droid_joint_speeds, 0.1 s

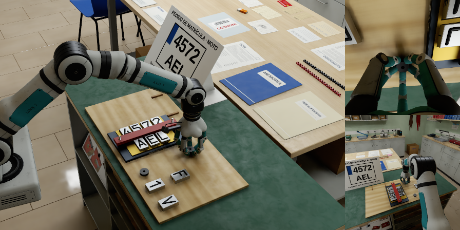R joints 3 43 78 0 59 -40, 698 -31 878, 0 0 -100, 80 60 0, 26, tips 0 -20 146, 19 -7 146, 12 17 146, -12 18 146, -19 -6 145. Torso joints 606. Base. Camera 199 -1145 1990, 28 73 -62, 94 -35 1

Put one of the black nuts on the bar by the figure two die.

[-0.02, -0.12, -0.06, 0.00, 0.19, -0.11, 0.93, 0.000, 0.000, 0.000, 0.000, 0.000, 0.000, 0.000, 0.000, 0.000, 0.000, -0.014, -0.008, 0.000, 0.000, 0.000, 0.000, 0.000, 0.000, 0.00]
